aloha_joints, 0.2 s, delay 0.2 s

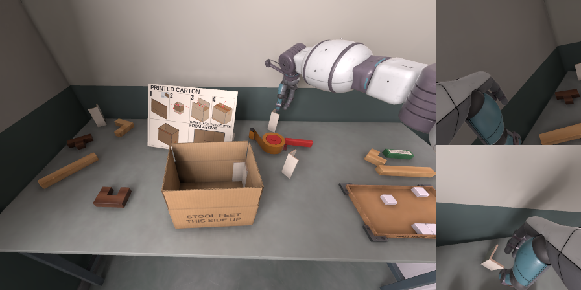R joints 116 39 -99 57 72 -74 71, 949 -415 958, -15 16 -98, 65 -73 -22, 35, tips 21 30 153, 29 86 155, 6 86 154. L joints 97 85 -66 116 42 -86 83, 661 604 1099, 17 15 -97, -59 -78 -22, 46, tips 21 -13 153, 21 -103 155, 8 -54 92. Torso joints 453. Base. Head -7 43. Camera 212 -10 1415, 73 -9 -68, -12 -99 0
[1.701, 1.487, -1.155, 2.023, 0.732, -1.509, 1.450, 0.38, 0.021, -0.013, 0.153, 0.021, -0.103, 0.155, 0.008, -0.054, 0.092, 2.031, 0.677, -1.732, 1.000, 1.258, -1.292, 1.244, 0.30, 0.021, 0.030, 0.153, 0.029, 0.086, 0.155, 0.006, 0.086, 0.154, 0.453, 0.000, 0.000, 0.000, -0.120, 0.746]

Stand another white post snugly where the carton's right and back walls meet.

[1.700, 1.487, -1.155, 2.022, 0.732, -1.508, 1.450, 0.38, 0.021, -0.013, 0.153, 0.021, -0.103, 0.155, 0.008, -0.054, 0.093, 2.006, 0.669, -1.729, 0.987, 1.248, -1.272, 1.248, 0.30, 0.021, 0.030, 0.153, 0.029, 0.086, 0.155, 0.006, 0.086, 0.154, 0.453, 0.000, 0.000, 0.000, -0.120, 0.746]
